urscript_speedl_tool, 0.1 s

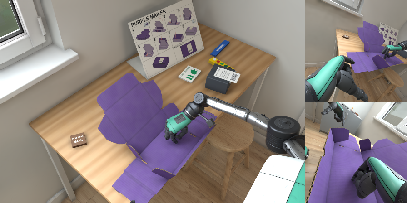R 94 1001 707, -9 99 -11, -91 -13 -39, 0, tips 21 44 80, 19 38 120, 6 44 75, -10 40 66, -22 39 59. L -24 970 387, 57 56 60, 72 0 -69, 72, tips 16 12 123, 15 -106 124, 7 -44 75, -10 -40 66, -21 -39 60. Base. Camera 1014, 0 73 68, 100 0 0

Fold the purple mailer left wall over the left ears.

speedl(in_tool([0.000, 0.000, 0.000, 0.00, 0.00, 0.00]), a=5) # right
rq_move(255) # right
set_thumb([0.000, 0.000, 0.000]) # right
set_index([0.000, 0.000, 0.000]) # right
set_middle([0.000, 0.000, 0.000]) # right
set_ring([0.000, 0.000, 0.000]) # right
set_little([0.000, 0.000, 0.000]) # right
speedl(in_tool([-0.147, 0.044, 0.065, -0.08, 0.06, 0.01]), a=5) # left
rq_move(64) # left
set_thumb([0.000, 0.000, 0.000]) # left
set_index([0.000, 0.000, 0.000]) # left
set_middle([0.000, 0.000, 0.000]) # left
set_ring([0.000, 0.000, 0.000]) # left
set_little([0.000, 0.000, 0.000]) # left
set_base([0.000, 0.000, 0.00])
